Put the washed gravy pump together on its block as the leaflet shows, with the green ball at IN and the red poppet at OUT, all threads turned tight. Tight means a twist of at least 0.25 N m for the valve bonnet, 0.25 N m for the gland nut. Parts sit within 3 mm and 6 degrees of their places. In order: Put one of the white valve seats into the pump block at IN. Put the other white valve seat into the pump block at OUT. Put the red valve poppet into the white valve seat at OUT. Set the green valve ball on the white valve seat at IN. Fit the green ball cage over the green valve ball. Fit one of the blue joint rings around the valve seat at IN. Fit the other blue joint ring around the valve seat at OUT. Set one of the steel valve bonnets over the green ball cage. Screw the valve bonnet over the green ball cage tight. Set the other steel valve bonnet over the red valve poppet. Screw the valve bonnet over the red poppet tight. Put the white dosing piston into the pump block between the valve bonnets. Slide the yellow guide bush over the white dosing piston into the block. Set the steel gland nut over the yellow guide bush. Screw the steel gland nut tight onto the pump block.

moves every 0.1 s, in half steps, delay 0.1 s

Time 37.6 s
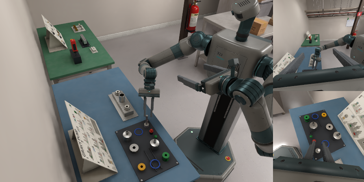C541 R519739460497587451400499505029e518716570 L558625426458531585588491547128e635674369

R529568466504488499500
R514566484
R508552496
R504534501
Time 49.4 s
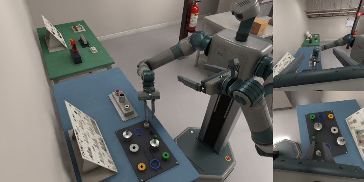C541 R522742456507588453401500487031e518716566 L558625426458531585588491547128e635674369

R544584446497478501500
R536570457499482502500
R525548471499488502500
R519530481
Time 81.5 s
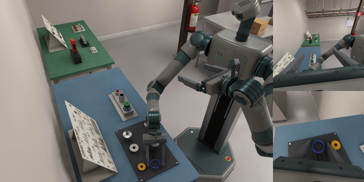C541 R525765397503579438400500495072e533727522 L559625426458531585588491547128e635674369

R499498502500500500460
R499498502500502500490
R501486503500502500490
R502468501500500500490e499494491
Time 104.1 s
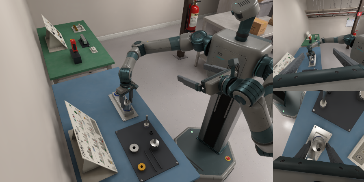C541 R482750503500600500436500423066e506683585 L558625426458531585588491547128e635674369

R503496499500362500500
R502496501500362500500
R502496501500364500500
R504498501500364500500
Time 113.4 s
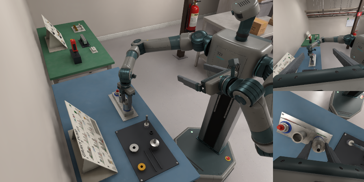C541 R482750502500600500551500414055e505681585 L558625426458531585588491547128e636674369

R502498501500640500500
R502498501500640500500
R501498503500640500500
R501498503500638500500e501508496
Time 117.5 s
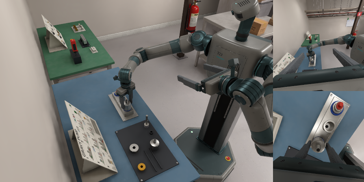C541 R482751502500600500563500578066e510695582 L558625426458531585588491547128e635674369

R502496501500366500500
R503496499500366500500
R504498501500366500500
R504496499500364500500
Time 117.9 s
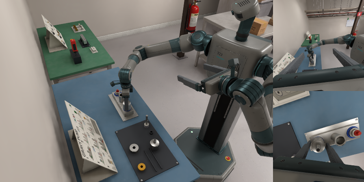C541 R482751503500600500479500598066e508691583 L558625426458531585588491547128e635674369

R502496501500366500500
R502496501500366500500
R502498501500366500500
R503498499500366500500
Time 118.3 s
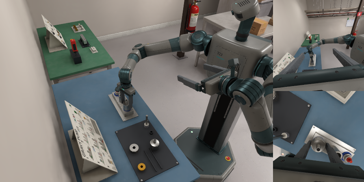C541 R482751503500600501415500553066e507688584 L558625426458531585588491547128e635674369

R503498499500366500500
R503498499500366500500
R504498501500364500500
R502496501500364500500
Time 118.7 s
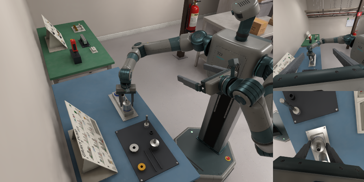C541 R482751502500600500403500477066e506685584 L558625426458531585588491547128e635674369

R504498501500390500500
R502496501500432500500
hold
hold
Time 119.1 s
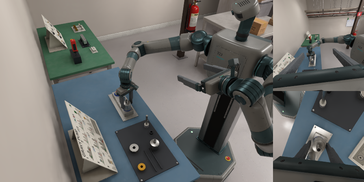C541 R482751503500600500432500427066e506684584 L558625426458531585588491547128e635674369

R502498501500500500460
R503498499500500500460
R504498499500500500460
R504498501500500500490
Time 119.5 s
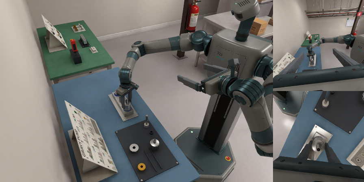C541 R482751502500600500433500426055e506684584 L558625426458531585588491547128e635674369

R504498501500522500490
R504498501500564500490
R504498501500600500500
R504498501500620500500
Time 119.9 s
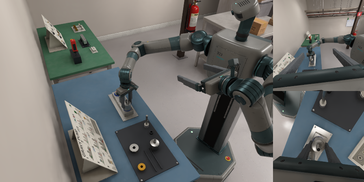C541 R482751502500600500419500441055e506685584 L558625426458531585588491547128e635674369

R504498501498626499500
R504498499498630499500
R502498501498630499500
R502498501500630500500
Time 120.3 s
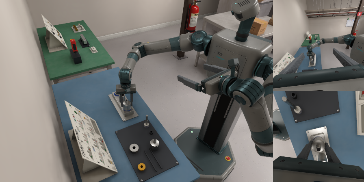C541 R482751502500600500401500512055e507687584 L558625426458531585588491547128e636674369

R502498501500628500500
R502498501500628500500
R502498501500630500500
R502498501500630500500
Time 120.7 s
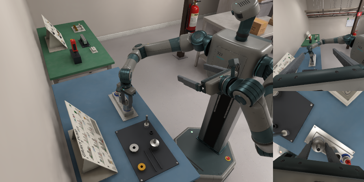C541 R482751502500600500436500577055e508690584 L558625426458531585588491547128e636674369

R502498501500630500500
R502498501500628500500
R501498503500628500500e503514492
R501498503500628500500
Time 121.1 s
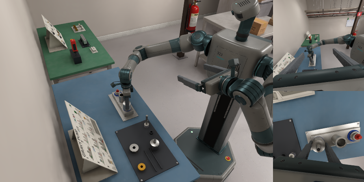C541 R482751502500600500507500600055e509693583 L558625426458531585588491547128e636674369

R501498503500622500500
R501498503500608500500
R501498503500596500500
R501498503500588500500
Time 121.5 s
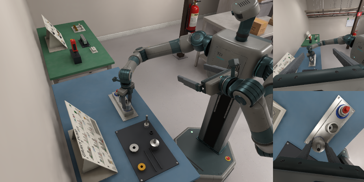C541 R482751502500600500564500577055e510695582 L558625426458531585588491547128e635674369

R501498503499570502500
R501498503500546500500
hold
hold
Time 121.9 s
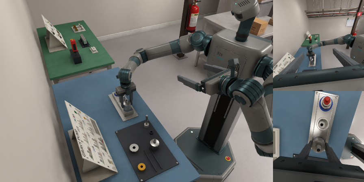C541 R482751503500600500590500543056e510697582 L558625426458531585588491547128e635674369

R504498499
hold
R504498499500506500500
R504498499500518500500
R504498499500532500500
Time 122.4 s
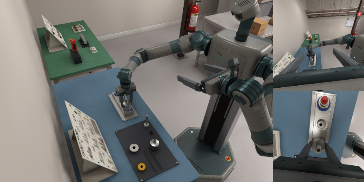C541 R482751503500600500592500539056e510698582 L558625426458531585588491547128e635674369

R504498501500530500500
hold
hold
hold
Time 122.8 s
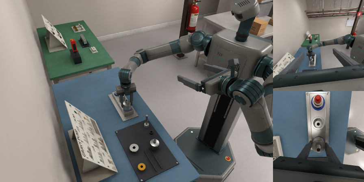C541 R482751502500600500596500528055e511698581 L558625426458531585588491547128e635674369

hold
R504498501500518500500
R504498501500532500500
R504498501500532500500
R503498503500522500500
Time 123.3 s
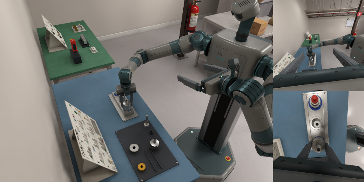C541 R482751502500600499599500517055e511699581 L558625426458531585588491547128e635674369

hold
hold
hold
R503498503500504500511
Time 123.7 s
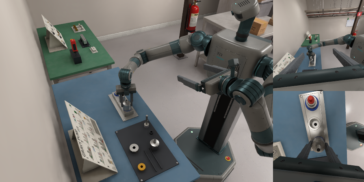C541 R482751502500600500599500514056e511699581 L558625426458531585588491547128e635674369

hold
hold
hold
R501494498
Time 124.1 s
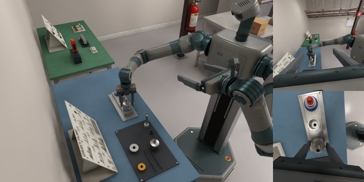C541 R482751503500600500599500513067e511699582 L558625426458531585588491547128e635674369

R501478498
R503456499
R503426499e482462492
R505404498500496500500e470432494
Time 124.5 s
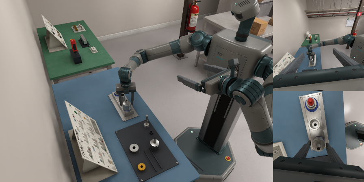C541 R482747502500600499599500512067e511698581 L558625426458531585588491547128e635674369

R512402483502486501500e465418486
R524416466502472501500e466424471
R541446438500450500500e469442449
R555470415500432500500e473460431
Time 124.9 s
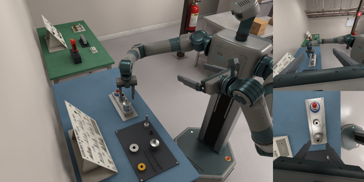C541 R485731497499600500596500527067e504684578 L558625426458531585588491547128e635674369

R564488400500420500500e475468413
R567494392500414500500e479474402
R567498392500412500500e485484395
R568502390500412500500e490484395
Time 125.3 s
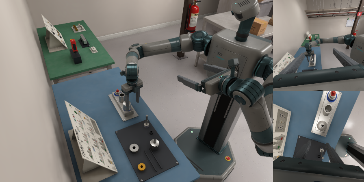C541 R495730480500600500572500569067e501679563 L558625426458531585588491547128e635674369

R568508390498412499500e494482396
R568514390498412499500e499488392
R567522392498414499500
R567528392500414500500
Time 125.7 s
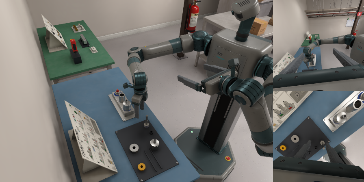C541 R505732463500600500534500594067e500677550 L558625426458531585588491547128e635674369

R567534392500412500500
R567538392500412500500
R565538398498416499500
R561536405497422501503
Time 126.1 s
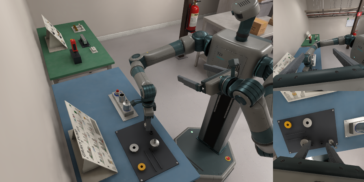C541 R517739442500600501477499597067e504679526 L558625426458531585588491547128e635674369

R552532418497434501500
R542526434497446501500
R530518455498462499500
R519510471498476499500
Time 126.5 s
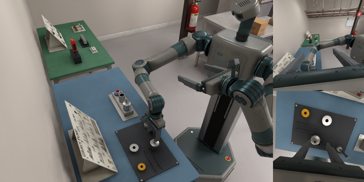C541 R525744430500600501445500584070e509681513 L559625426458531585588491547128e635674369

R511504487498488499500
hold
R502498501499498502500
hold
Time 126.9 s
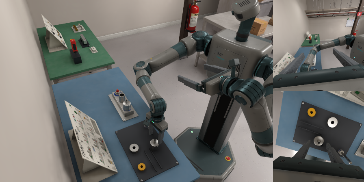C541 R526745428500600500441500581070e510681511 L559625426458531585588491547128e636674369

hold
hold
R501508503
R501518503
R501536503
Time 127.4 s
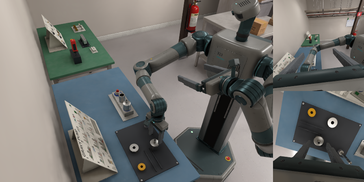C541 R526746428499600500440500580070e510682511 L559625426458531585588491547128e636674369

R501546503
R501556503
R501556503
R501552503
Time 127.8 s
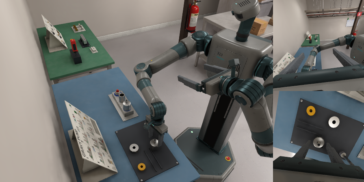C541 R526753428500600500440499580070e511685511 L559625426458531585588491547128e636674369

R501544503
R501532503498500499500
R501520503
R499508502
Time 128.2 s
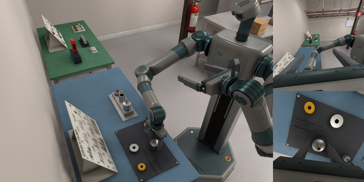C541 R526762428500600500441500580070e512689512 L559625426458531585588491547128e635674369

hold
hold
hold
R501498503500500500460
R501498503500500500460
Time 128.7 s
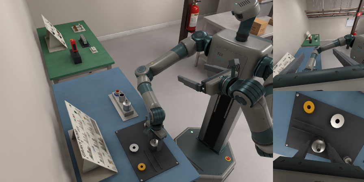C541 R526762428500600500441500580070e512690512 L559625426458531585588491547128e635674369

R501498503500500500460
R501498503500500500490
R501496503500500500490
R501484503500500500490
R500466506500498500500
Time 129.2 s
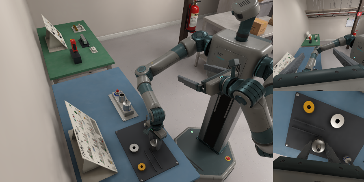C541 R526762428500600500441500580056e512690512 L559625426458531585588491547128e636674369

R492440516500494500500
R484420535500486500500
R469408559500476500500
R460406579500468500500
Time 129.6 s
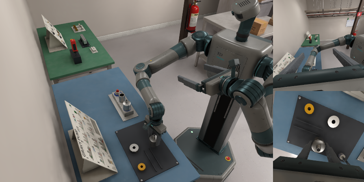C541 R524753431500600500437500577056e510686514 L559625425458531585588491547128e635674369

R451406593500462500500
R449408599500460500500
R446410600502460501500
R446410600502460501500
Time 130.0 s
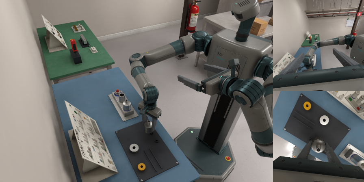C541 R515736448500600499420500559056e501675533 L558625426458531585588491547128e636674369

R447410598503460499500
R449408599501460498500
R449408599501458498500
R449410599500458500500
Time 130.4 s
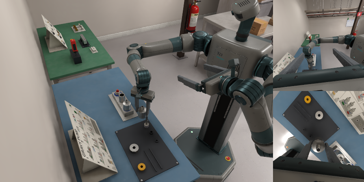C541 R505721465500600499408500539056e498666549 L558625426458531585588491547128e636674369

R446420600502458501500
R446432600502460501500
R446452602502458501500
R446474602500458500500e510480592
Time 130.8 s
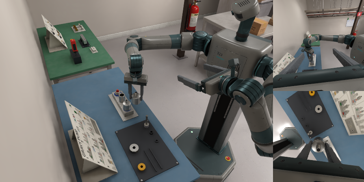C541 R497711479500600500402500518056e498661561 L558625426458531585588491547128e636674369

R444500606500456500500
R444522607500456500500
R444540607502456501500
R444552607502456501500
